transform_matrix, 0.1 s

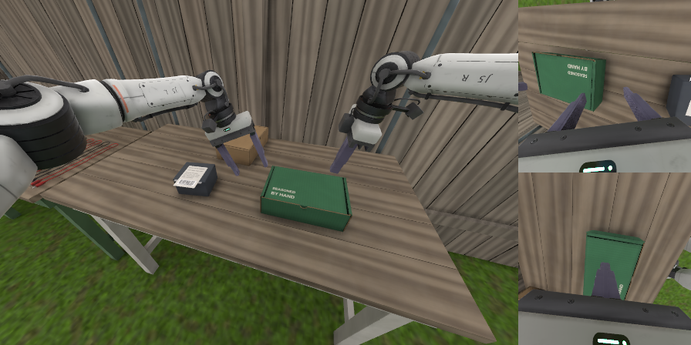R 566 -217 165, 14 11 -98, -96 26 -11, 0. L 609 38 134, 0 -37 -93, 0 93 -37, 90. Base. Camera 156 2 473, 78 1 -62, 2 -100 0
right matrix: -0.242 -0.960 0.140 0.566 -0.960 0.257 0.108 -0.217 -0.140 -0.109 -0.984 0.165; gripper: 0.000
left matrix: -1.000 0.004 -0.004 0.609 0.005 0.928 -0.373 0.038 0.003 -0.373 -0.928 0.134; gripper: 0.090
base: 0.000 0.000 0.000

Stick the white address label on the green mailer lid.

right matrix: -0.242 -0.960 0.140 0.566 -0.960 0.257 0.108 -0.219 -0.140 -0.108 -0.984 0.162; gripper: 0.001
left matrix: -0.999 -0.037 0.022 0.607 -0.043 0.924 -0.381 0.045 -0.006 -0.381 -0.924 0.135; gripper: 0.050
